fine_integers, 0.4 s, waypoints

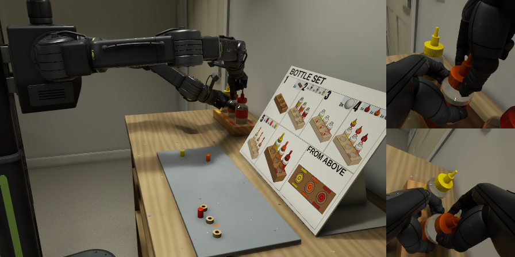R 673 -86 119, -1 -2 -100, 72 70 -2, 16, tips 12 19 104, 13 58 105, 5 37 60, -8 34 53, -18 33 48. L 672 -85 80, 71 -42 -57, -51 -86 -1, 39, tips 13 -13 105, 20 -64 105, 5 -65 105, -9 -36 47, -18 -35 43. Base. Camera 2 -1088 406, 42 85 -33, 89 -45 0
67312,-8557,11949,-12222,-28937,351,1569,1239,1922,10388,1308,5838,10486,519,3666,6002,-794,3365,5291,-1755,3264,4830,67236,-8495,7988,24961,-6885,13065,3860,1279,-1347,10454,1961,-6424,10489,535,-6509,10516,-893,-3570,4692,-1844,-3502,4304,0,0,0

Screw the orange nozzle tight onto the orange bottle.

67258,-8449,11861,-24221,-20023,16,40,1531,4094,9788,1617,3750,9789,518,3675,5645,-788,3374,4993,-1716,3269,4573,67335,-8441,7781,24972,-6863,13037,2371,1462,-5438,8859,1766,-4306,9906,400,-4406,9802,-910,-3589,4655,-1813,-3503,4318,-5,-8,-3
